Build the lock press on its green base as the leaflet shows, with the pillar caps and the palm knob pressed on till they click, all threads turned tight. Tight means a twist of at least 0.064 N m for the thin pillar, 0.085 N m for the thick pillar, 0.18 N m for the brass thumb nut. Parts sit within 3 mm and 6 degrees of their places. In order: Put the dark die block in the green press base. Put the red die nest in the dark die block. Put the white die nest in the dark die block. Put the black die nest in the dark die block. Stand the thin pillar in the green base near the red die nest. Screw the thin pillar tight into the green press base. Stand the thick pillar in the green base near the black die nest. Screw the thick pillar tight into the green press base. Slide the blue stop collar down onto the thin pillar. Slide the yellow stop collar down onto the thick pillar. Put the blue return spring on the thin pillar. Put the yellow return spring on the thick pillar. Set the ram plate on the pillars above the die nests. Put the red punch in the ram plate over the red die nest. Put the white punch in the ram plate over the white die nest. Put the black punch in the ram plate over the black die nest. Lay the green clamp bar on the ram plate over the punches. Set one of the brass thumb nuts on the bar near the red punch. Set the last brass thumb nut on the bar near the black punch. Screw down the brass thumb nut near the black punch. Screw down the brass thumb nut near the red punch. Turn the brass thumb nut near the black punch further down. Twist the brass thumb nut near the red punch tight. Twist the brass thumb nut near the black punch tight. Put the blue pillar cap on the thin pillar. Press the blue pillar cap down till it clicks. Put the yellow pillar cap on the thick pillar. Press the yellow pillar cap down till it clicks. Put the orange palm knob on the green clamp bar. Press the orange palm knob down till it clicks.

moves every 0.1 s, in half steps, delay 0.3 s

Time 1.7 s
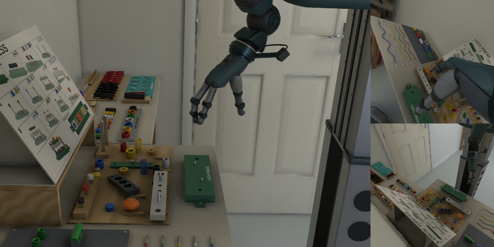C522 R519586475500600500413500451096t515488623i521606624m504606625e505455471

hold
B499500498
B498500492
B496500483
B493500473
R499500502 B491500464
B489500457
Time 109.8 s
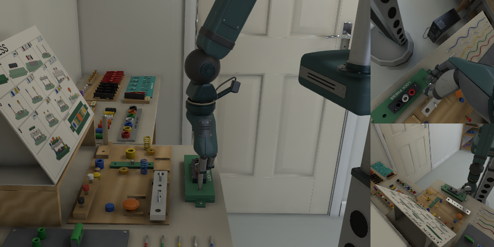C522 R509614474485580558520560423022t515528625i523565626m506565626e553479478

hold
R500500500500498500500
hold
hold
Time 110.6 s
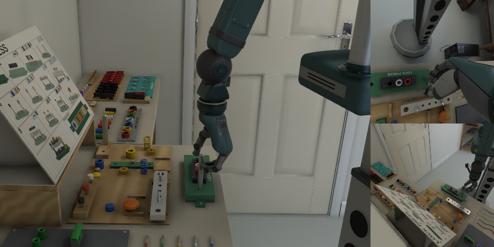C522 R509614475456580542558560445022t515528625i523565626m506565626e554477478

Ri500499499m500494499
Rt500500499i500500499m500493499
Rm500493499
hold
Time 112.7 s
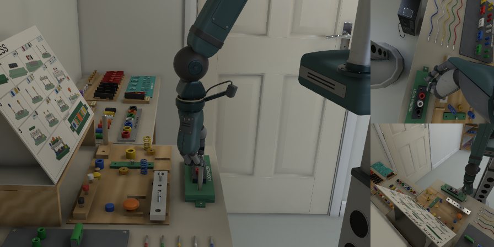C522 R509613475535579550456561434000t510538622i525557625m505546620e550482481

R491502508499608502500
R493500508499606502500
R496500507499592502500t510530486m499488495
R494500505499570502500
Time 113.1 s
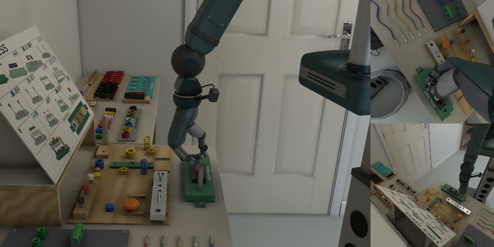C522 R509613475560579512422561484000t509539622i526555624m505547621e549482485

R493500502500540500500
Rt510531486i494486494m498487493
hold
hold
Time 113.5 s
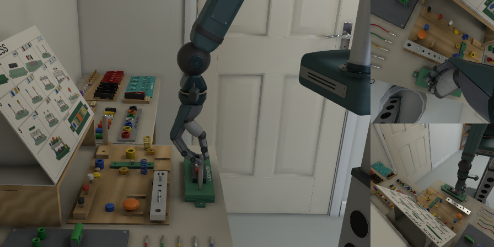C522 R509614475556580477426560530000t510539622i526553624m506548623e550480488

Rt509531485i494486494m498487493
Rt508522490i495490495m499494496
Rt506504498i497502499m500507500
Rt505491501i498512500m501517502
Rt505489502i498513501m500518503
Rt504488502i498513501m500520504
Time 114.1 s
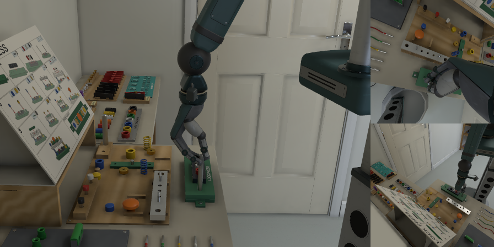C522 R509614475555580476427561532000t510539623i526553625m506548623e550480489

Rt501494501i498510501m501521505
Rt500499500i499503500
Ri500498500m500499500
Rm500495500
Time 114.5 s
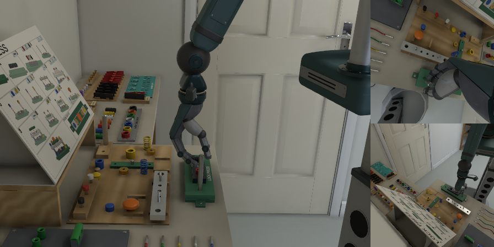C522 R508614476555580476427560532023t516528625i524567625m506565625e550480489

R499496502m500494500
R491476508499500504500m500497500
R482456520500502506500
R458454544499502512500
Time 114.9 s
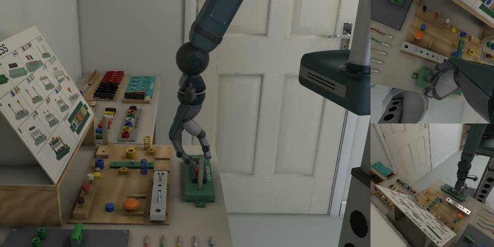C522 R508614475555580476427560533024t515528624i524566625m506567626e550480489

R437466565499500518500
R423478577500498521500
R422486579502498521500
R422492579503498524500
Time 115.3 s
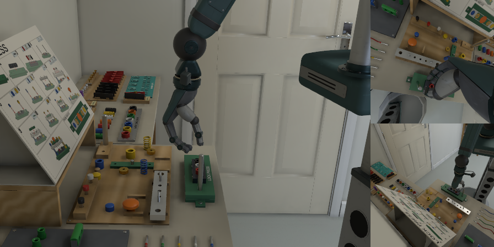C522 R501606482550583475424556533023t515528624i524566625m506566626e552476492

R423496577505496524500
R422498579506494523500
R421498579508494521500
R422500579508494521500
